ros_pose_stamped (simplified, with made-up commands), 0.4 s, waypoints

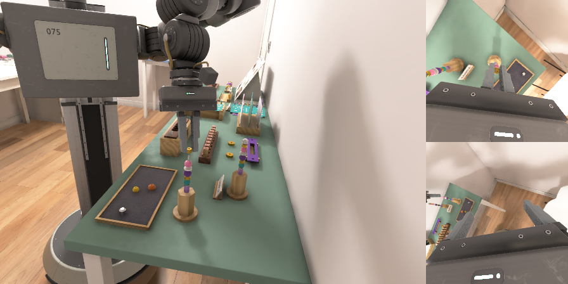R 415 -338 339, 63 29 -72, 14 -95 -27, 110. L 613 210 182, 32 -2 -95, -9 -100 -1, 12. Base. Camera 1043 57 407, -82 39 -42, 39 91 9
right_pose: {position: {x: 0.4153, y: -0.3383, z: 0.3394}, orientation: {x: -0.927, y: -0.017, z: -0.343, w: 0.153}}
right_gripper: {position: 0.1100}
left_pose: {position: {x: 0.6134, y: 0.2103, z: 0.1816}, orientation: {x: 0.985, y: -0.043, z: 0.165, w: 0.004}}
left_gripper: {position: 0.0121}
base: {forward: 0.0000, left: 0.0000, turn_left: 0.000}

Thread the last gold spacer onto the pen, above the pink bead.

right_pose: {position: {x: 0.4147, y: -0.3391, z: 0.3399}, orientation: {x: -0.927, y: -0.017, z: -0.343, w: 0.153}}
left_pose: {position: {x: 0.6152, y: 0.2095, z: 0.1736}, orientation: {x: 0.985, y: -0.042, z: 0.166, w: 0.004}}
left_gripper: {position: 0.0003}
base: {forward: 0.0006, left: 0.0000, turn_left: 0.001}
